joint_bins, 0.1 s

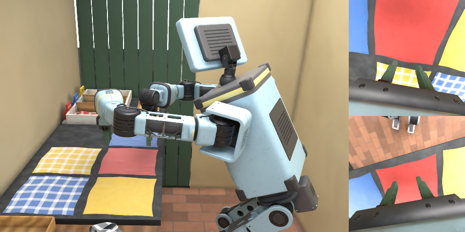R joints 117 -7 -81 82 86 -98 63, 440 120 911, -1 0 -100, -42 91 1, 49. L joints 126 31 -95 76 -85 90 -111, 610 204 910, 0 0 -100, -42 91 0, 49. Torso joints 361. Base. Camera -254 1309 1569, 40 -84 -36, -90 -44 3

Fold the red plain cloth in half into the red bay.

125 129 126 129 126 130 128 114 126 128 127 128 127 126 128 114 128 128 128 128
